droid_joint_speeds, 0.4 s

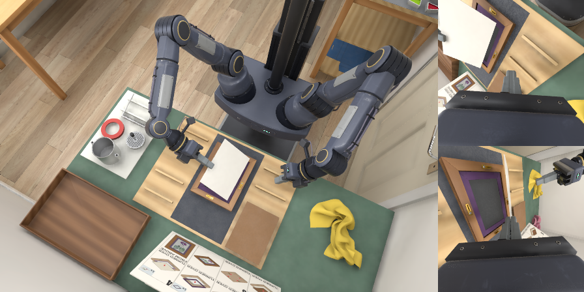R joints 6 30 14 87 32 65 -7, 503 -46 129, -1 82 -57, 3 57 82, 0. L joints -4 5 -7 106 11 55 19, 437 190 115, 25 -45 -86, -42 75 -51, 0. Torso joints 350. Base. Camera 776 136 1113, -33 -17 -93, -46 89 0

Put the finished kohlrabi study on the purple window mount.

[0.03, 0.05, 0.01, 0.05, 0.02, -0.07, -0.12, 1.00, 0.00, 0.00, 0.00, 0.00, 0.00, 0.00, 0.00, 1.00, 0.000, 0.000, 0.000, 0.000]
